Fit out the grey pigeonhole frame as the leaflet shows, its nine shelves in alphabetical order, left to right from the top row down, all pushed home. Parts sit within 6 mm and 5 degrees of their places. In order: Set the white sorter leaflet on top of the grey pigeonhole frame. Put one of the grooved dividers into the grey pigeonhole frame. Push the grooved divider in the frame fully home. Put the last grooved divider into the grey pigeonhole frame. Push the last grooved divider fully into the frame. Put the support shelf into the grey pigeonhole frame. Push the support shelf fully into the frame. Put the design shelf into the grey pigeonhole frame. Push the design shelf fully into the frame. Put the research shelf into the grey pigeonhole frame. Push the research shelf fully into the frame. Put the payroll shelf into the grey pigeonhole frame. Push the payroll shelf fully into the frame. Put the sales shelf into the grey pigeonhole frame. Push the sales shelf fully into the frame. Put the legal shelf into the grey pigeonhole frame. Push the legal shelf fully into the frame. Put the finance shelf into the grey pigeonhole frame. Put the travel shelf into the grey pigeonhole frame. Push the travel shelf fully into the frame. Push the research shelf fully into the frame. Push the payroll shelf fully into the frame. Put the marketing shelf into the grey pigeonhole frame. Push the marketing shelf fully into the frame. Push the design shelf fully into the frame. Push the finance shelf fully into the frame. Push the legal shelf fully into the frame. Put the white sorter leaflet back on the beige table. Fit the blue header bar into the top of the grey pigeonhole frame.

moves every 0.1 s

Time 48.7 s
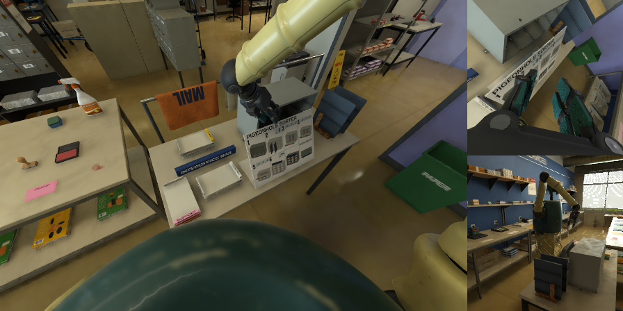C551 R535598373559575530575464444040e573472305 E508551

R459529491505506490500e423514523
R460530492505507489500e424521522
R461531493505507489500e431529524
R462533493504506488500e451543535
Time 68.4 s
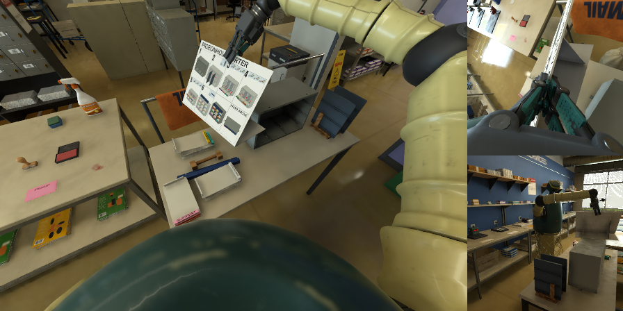C551 R502563425437577489563558551003e611535338 E508551

R530478511500518499500
R531480511500518499500e522485482
R532481513500518500500e521487482
R532484513500517500500e519486481
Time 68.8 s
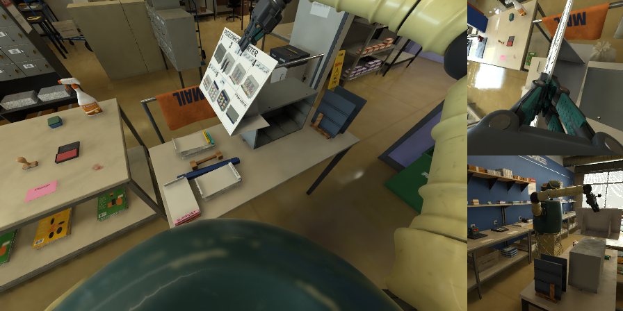C551 R516554431438578508576557532003e620527330 E508551

R532485512500517499500e516486483
R530486512500518499500e514486483
R529487512500518500500e513486483
R529490511499517500500e511487484
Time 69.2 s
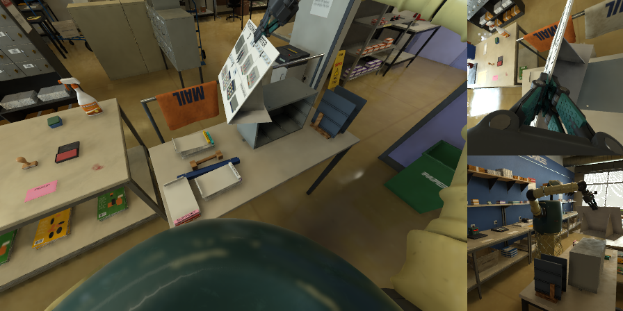C551 R530549436443578525582556510003e627521323 E508551

R529490511499517500500e509486485
R528492512500518499500e508486485
R527493511500518499500
R525495509499517499500
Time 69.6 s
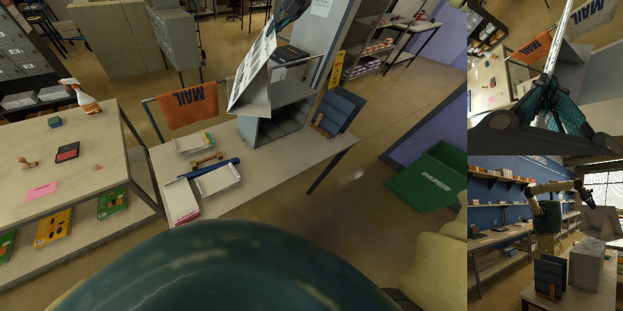C551 R541546441452579538583555490003e630514316 E508551

R525496509499517500500
R524496510500518500500
R524497509500518499500e498485489
R522498508500518499500e496486491
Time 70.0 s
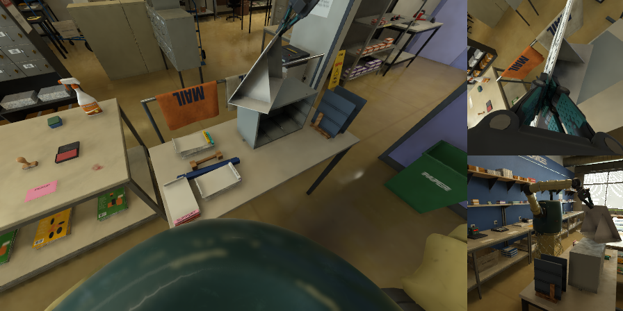C551 R553545445466580550576554464003e629507311 E508551

R521499509499518500500e494486493
R520500508499517500500e492485494
R520502508500517499500e490484494
R519502507500518499500e489485495
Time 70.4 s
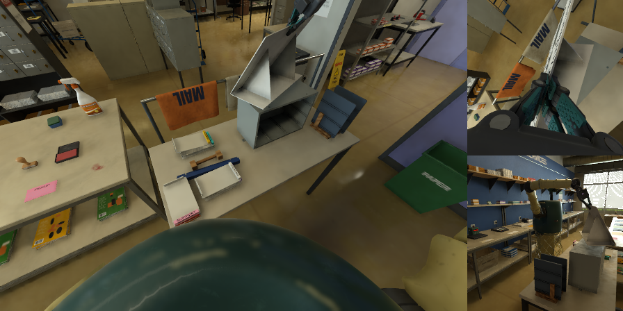C551 R562546449480580556565554447003e626500308 E508551

R518503506499518499500e487486498
R517505507499518500500e485487499
R516508507499517500500e485489500
R513512505500514499500e487492501
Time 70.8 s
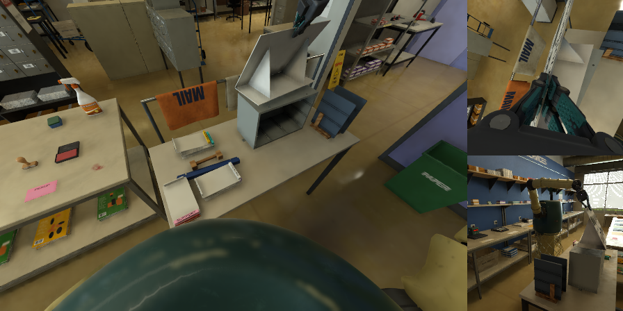C551 R571549452498581558546552429003e619495308 E508551

R510516503500511499500e490495502
R504519501500506500500e495500503
R501520500e501503503
R500517499e502503502
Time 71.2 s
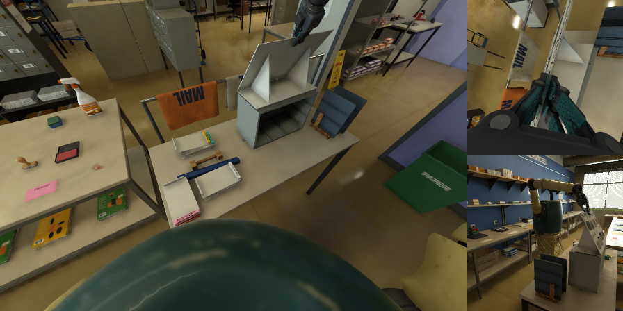C551 R573558453503581558541552425003e617494309 E508551

R499511499e502502501
Re501502501
hold
hold
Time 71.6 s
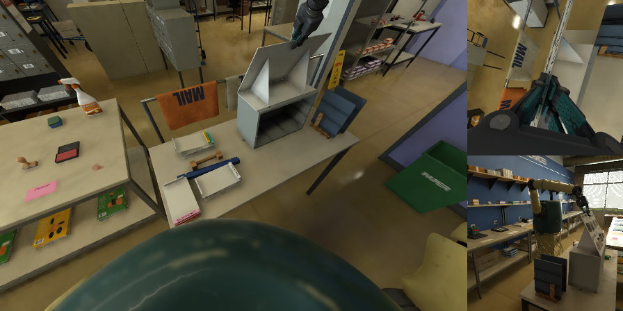C551 R572559453503581558541552425003e617495310 E508551

R500501500
R500499500499500500500
hold
hold
hold
